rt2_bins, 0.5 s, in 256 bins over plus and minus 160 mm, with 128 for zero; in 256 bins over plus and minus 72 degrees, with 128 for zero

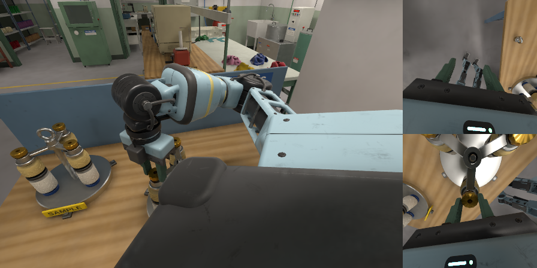R 351 -301 224, 0 0 -100, -100 6 0, 36. L 398 253 316, 0 1 -100, 31 -95 -1, 64. Base. Head -66 38. Camera 123 -79 578, 32 -72 -61, -91 -41 0

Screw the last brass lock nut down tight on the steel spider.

0 129 128 128 127 127 216 148 128 128 128 128 128 128 107 128 128 128 128 128
